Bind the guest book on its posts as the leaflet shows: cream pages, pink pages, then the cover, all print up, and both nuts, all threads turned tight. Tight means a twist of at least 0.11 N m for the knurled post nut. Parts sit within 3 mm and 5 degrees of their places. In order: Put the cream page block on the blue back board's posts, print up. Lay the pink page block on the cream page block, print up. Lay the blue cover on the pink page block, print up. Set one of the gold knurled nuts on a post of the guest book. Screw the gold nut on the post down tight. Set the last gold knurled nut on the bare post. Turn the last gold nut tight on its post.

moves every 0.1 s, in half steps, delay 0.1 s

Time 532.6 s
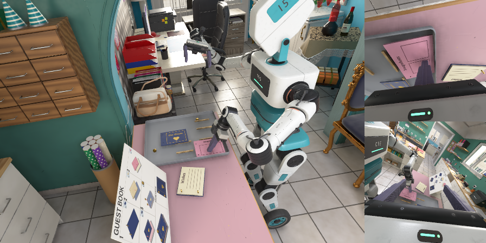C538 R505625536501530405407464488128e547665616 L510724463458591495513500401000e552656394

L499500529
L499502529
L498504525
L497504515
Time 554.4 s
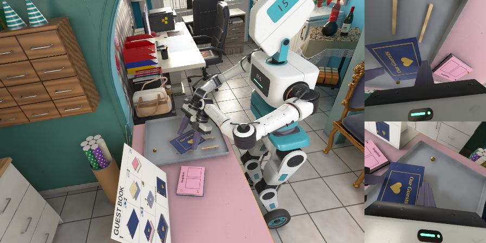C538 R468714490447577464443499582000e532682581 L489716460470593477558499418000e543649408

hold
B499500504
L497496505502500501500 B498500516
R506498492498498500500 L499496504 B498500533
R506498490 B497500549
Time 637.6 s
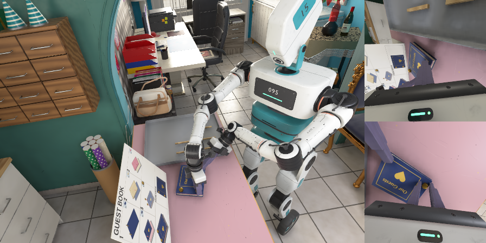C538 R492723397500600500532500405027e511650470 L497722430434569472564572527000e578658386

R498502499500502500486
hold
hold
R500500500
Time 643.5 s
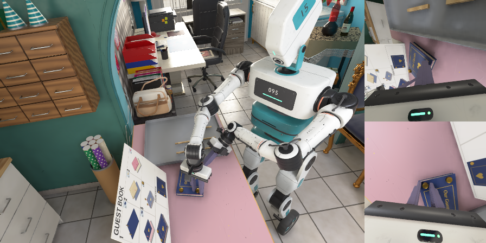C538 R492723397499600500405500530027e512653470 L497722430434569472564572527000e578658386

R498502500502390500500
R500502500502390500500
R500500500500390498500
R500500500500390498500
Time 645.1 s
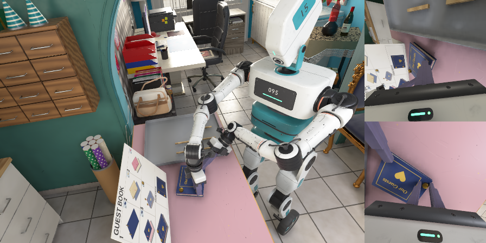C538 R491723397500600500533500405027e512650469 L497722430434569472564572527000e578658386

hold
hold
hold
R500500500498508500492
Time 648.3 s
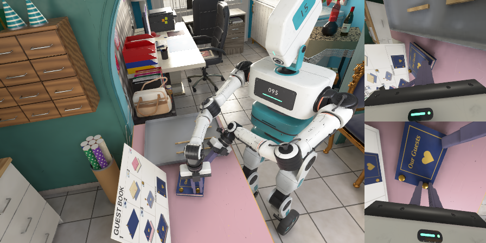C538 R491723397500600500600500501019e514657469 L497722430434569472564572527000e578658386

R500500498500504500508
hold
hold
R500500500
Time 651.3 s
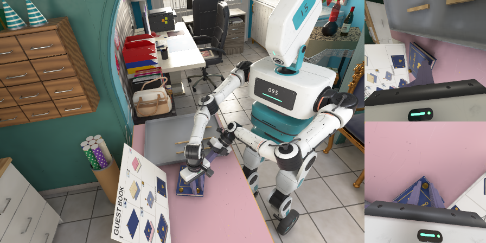C538 R491723397500600500433500426027e512652470 L497722430433569472564572527000e578658386

R500500500500390500500
R500500500500390500500
R498500500500396500500
R498500500500420500500
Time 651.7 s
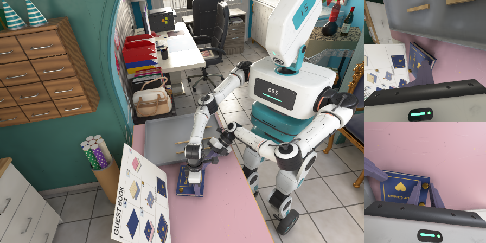C538 R492723397500600500498500400027e512651470 L497722430433569472564572527000e578658386

R500502500500446500500
R500502500500472500500
hold
hold
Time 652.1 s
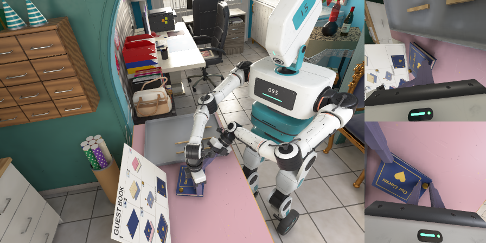C538 R491723397500600500532500405027e511651470 L497722430433569472564572527000e578658386

R500500498500502500485
hold
hold
hold
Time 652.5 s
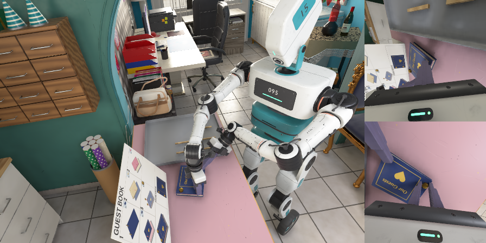C538 R491723397500600500532500405018e511651470 L497722430433569472564572527000e578658386

hold
hold
R500502500500506500500
R500502500500540500500
R500502500500578500500
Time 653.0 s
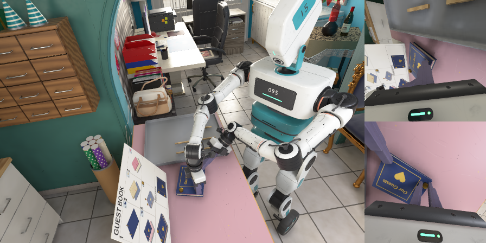C538 R491723397500600500526500404018e511651470 L497722430433569472564572527000e578658386

R500502500500598500500
R500502500500602500500
R500502500500604500500
R500502500500604498500
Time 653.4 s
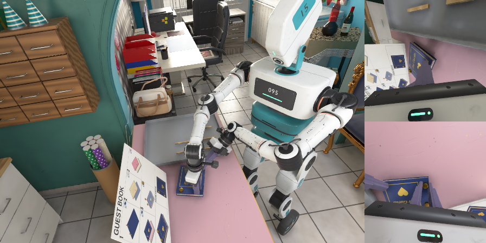C538 R491723397500600500447500415018e512651470 L497722430433569472564572527000e578658386

R500502500500604498500
R500502500500604500500
R500502500500606500500
R500500500500606500500e502510501
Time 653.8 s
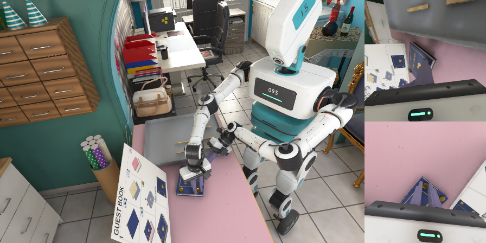C538 R491723397500600500405500468018e512652470 L497722430433569472564572527000e578658386

R500500500500604500500
R500500500500604500500
R500500500500604500500
R500500500500604500500
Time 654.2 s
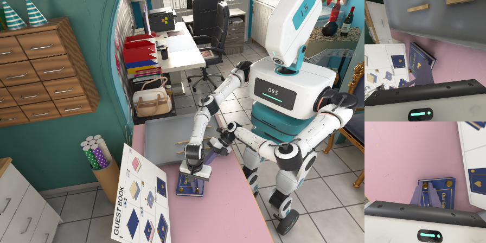C538 R491723397500600500410500545018e512653469 L497722430433569472564572527000e578658386

R500500500500606500500
R500500500500606500500
R500500500500604500500
R500500500500604500500
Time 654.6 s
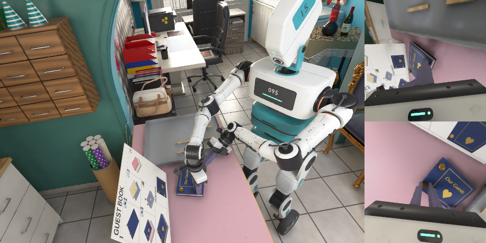C538 R491723397500600500478500598018e513654469 L497722430433569472564572527000e578658386

R500500500500604500500
R500500500500604500500
R500500500500606500500
R500500500500606500500
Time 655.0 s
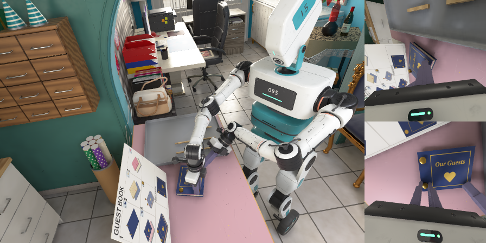C538 R491723397500600500554500584018e513655469 L497722430434569472564572527000e578658386

R500500500500604500500e504512501
R500500500500604500500
R500500500500602500500
R500500500500592500500
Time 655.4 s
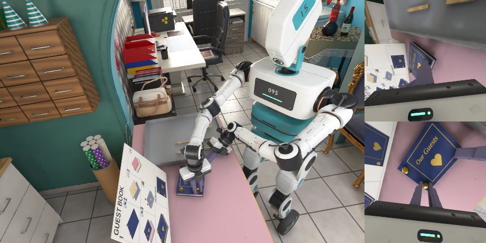C538 R491723397500600500598500522018e514656469 L497722430434569472564572527000e578659386

R500500500500556500500
R500500500500520500510
R500500500500504500509
hold
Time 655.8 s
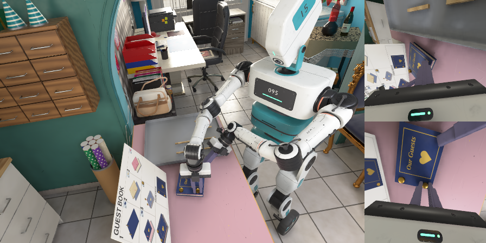C538 R491723397500600500600500497026e514657469 L497722430434569472564572527000e578658386

hold
hold
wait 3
R500500498500458500500
R500500498500418500500
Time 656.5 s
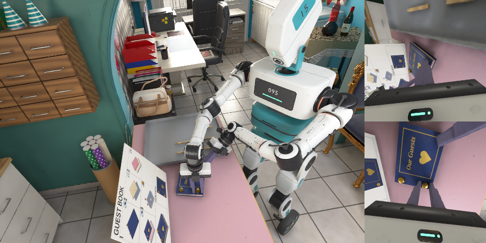C538 R492723397500600500600500497027e514657469 L497722430433569472564572527000e578659386

R498500500500398500500
R498502500500394500500
R498500499500390500500
R500500498500390500500
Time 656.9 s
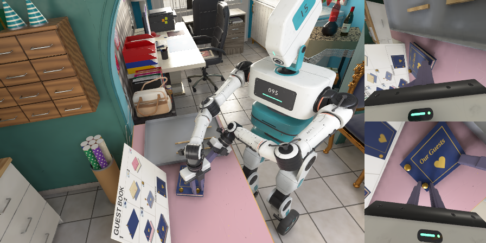C538 R491723397500600500572500570027e514655469 L497722430433569472564572527000e578659386

R500500500500390500500
R500502500500390500500
R500500500500390500500
R500500500500390498500
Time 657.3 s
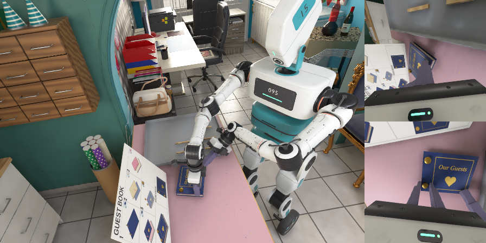C538 R491723397500600500507500600027e513654469 L497722430433569472564572527000e578659386

R498500499500392498500
R498502499500392500500
R500502500500390500500
R500500500500390500500
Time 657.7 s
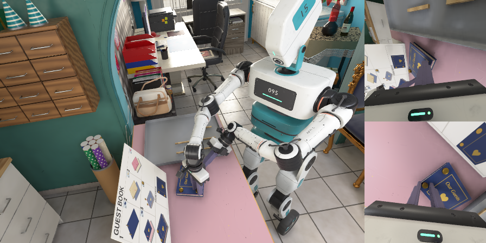C538 R491723397500600500432500573027e513653469 L497722430433569472564572527000e578659386

R500500500500390500500
R500500500500390498500
R498500500500390498500
R498500499500390500500
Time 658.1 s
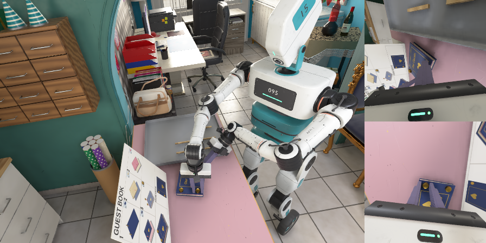C538 R492723397500600500400500499027e512652469 L497722430433569472564572527000e578659386

R500502500500390500500
R500502500500390500500
R500500500500390500500
R500500500500390500500e500502500
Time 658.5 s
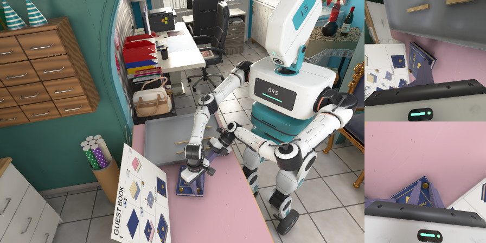C538 R491723397500600500433500426027e512651470 L497722430433569472564572527000e578659386

R498502500500392500500
R500502500500396500500
R500500500500418500500
R500500500502446500500
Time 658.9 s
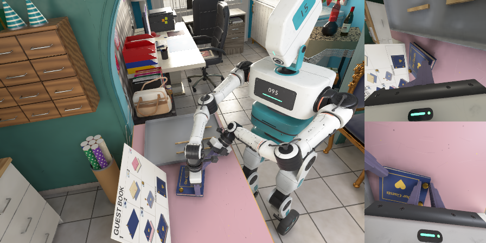C538 R492723397500600499515500401027e511651470 L497722430433569472564572527000e578658386

R498502499502474500500
R500500498
hold
R500500500500500500485
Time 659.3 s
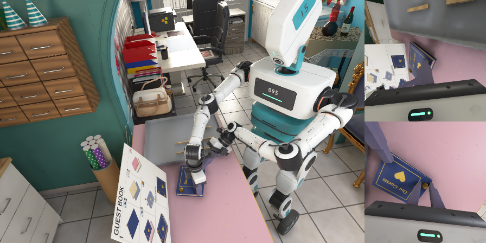C538 R491723397500600500532500405027e512651469 L497722430433569472564572527000e578658386

hold
hold
hold
R500502500500508500500
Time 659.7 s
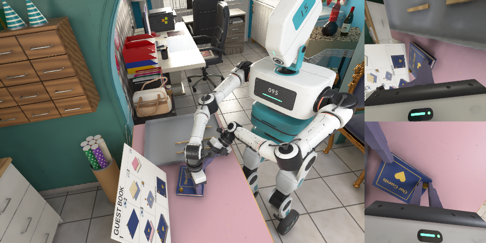C538 R492723397500600500532500405019e512651469 L497722430433569472564572527000e578658386

R500502500500542500492
R500502500500578500500
R500502500500596500500
R498502500500602500500
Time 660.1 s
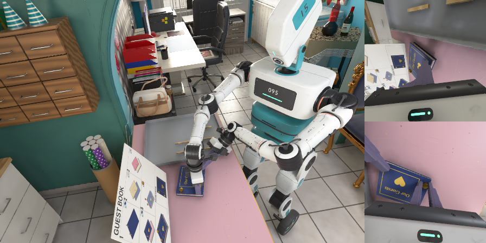C538 R492723397500600500502500400019e512651469 L497722430433569472564572527000e578658386

R498502500500604500500
R498502500500604500500
R500502500500606500500
R500502500500606500500e501512506
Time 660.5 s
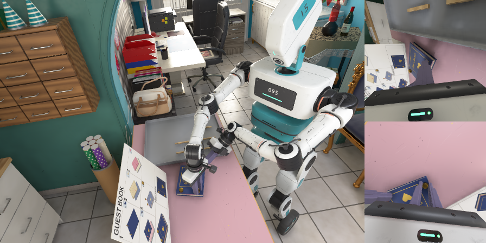C538 R491723397500600500432500427019e512651469 L497722430433569472564572527000e578658386

R500502500500604500500
R500502500500604500500
R500502500500604500500
R500500502500604500500
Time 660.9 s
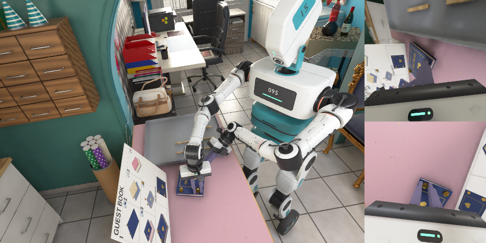C538 R491723397500600500400500497019e513653469 L497722430433569472564572527000e578658386

R500500502500606500500
R500500502500606500500
R500500502502604500500
R500500500502604500500
